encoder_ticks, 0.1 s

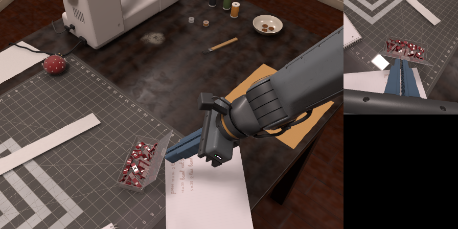R joints -47 24 127 110 20 45, 363 498 1004, 14 62 -77, 97 -23 0, 4. Torso joints 718. Camera -87 519 1682, 64 -2 -77, -3 -100 0
1511,2326,3493,3300,2270,2562,4,718

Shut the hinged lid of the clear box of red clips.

1510,2350,3497,3381,2279,2482,7,718
